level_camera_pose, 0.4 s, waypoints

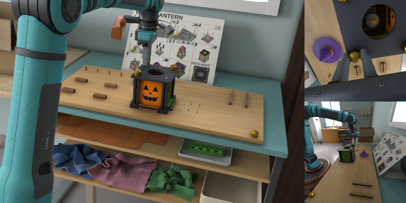R 8 448 1253, 1 100 0, -23 0 -97, 24. Camera 607, 3 44 90, 100 -7 0
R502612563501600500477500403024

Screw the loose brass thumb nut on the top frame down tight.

R502612563501600499404500472000
